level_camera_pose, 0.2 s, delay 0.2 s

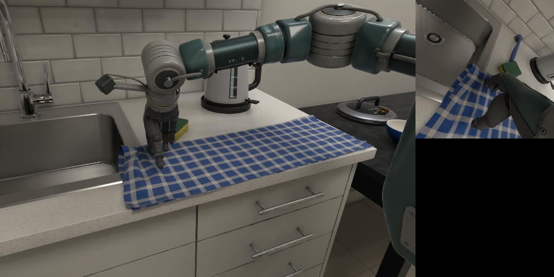R -104 327 568, 7 98 -19, -28 21 94, 87, tips 15 -4 124, 21 97 126, 4 99 126, -13 97 122, -28 98 106. Camera 354, 2 44 90, 100 -3 0
R474582392507598481472521594087t500500500i500500500m500500500r500500500l500500500

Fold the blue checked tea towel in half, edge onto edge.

R473582393507598480473521594087t500501500m501501500l500499500
